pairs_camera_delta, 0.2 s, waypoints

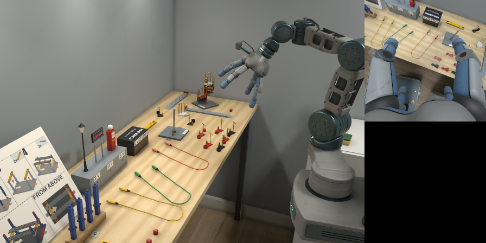R 209 -128 1442, -56 74 37, 61 6 79, 160, tips 0 -93 158, 93 0 158, 0 93 158, -93 0 158. Base. Camera 780, 2 -91 -41

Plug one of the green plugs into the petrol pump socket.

position x=-17 y=+10 z=-4 rotation rx=+3.3 ry=-5.8 rz=-2.7
